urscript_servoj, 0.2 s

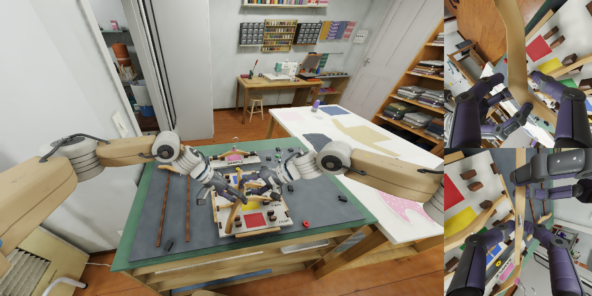R joints 81 21 -95 77 -40 19 65, 453 0 182, 0 73 -68, 7 68 73, 5, tips 0 -10 145, 0 11 146. L joints 76 29 -88 95 -46 8 40, 400 17 179, 0 -71 -71, 39 65 -65, 41, tips 0 29 146, 0 -28 147. Torso joints 630. Base. Head 11 38. Camera 102 17 651, 77 15 -63, 19 -98 0
servoj([1.4126, 0.3744, -1.6582, 1.3502, -0.6983, 0.3373, 1.1262]) # right
rq_move(246) # right
set_thumb([0.000, -0.010, 0.145]) # right
set_index([0.000, 0.011, 0.146]) # right
servoj([1.3268, 0.5124, -1.5341, 1.6590, -0.7983, 0.1327, 0.6977]) # left
rq_move(173) # left
set_thumb([0.000, 0.029, 0.146]) # left
set_index([0.000, -0.028, 0.147]) # left
set_torso([0.630])
set_base([0.000, 0.000, 0.0000])
set_head([0.1935, 0.6709])

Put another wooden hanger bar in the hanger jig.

rq_move(255) # right
set_thumb([0.000, 0.021, 0.125]) # right
set_index([0.000, -0.035, 0.112]) # right
servoj([1.3425, 0.5354, -1.5241, 1.6777, -0.8169, 0.1462, 0.7131]) # left
rq_move(171) # left
set_index([0.000, -0.029, 0.147]) # left
set_base([0.000, 0.000, 0.0003])
